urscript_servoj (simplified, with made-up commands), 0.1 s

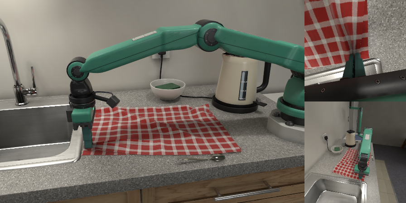R joints -43 69 39 73 1, 486 446 20, 0 0 -100, -66 75 0, 2. Camera -6 842 400, 52 -76 -38, -83 -56 -1
servoj([-0.7425, 1.2047, 0.6727, 1.2682, 0.0253])
rq_move(250)

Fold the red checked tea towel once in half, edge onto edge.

servoj([-0.7564, 1.2019, 0.6842, 1.2603, 0.0382])
rq_move(255)
